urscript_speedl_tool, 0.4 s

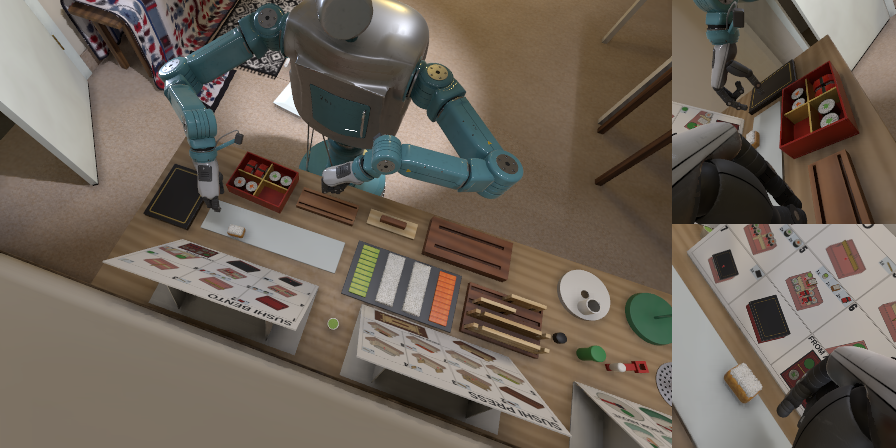R -270 881 430, 0 100 0, -2 0 -100, 24, tips 15 19 125, 15 74 125, 7 43 74. L 52 845 451, 0 100 0, 100 0 5, 0, tips 15 -39 124, 17 -51 126, 7 -44 71. Base. Camera 969, 6 92 38, 100 -7 0

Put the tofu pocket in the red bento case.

speedl(in_tool([0.098, 0.120, 0.027, 0.00, 0.00, 0.47]), a=5) # right
rq_move(189) # right
set_thumb([0.000, 0.000, 0.000]) # right
set_index([0.000, 0.000, 0.000]) # right
set_middle([0.000, 0.000, 0.000]) # right
speedl(in_tool([-0.078, 0.134, -0.029, 0.02, 0.00, 0.22]), a=5) # left
rq_move(255) # left
set_thumb([0.000, 0.000, 0.000]) # left
set_index([0.000, 0.000, 0.000]) # left
set_middle([0.000, 0.000, 0.000]) # left
set_base([0.000, 0.000, 0.000])
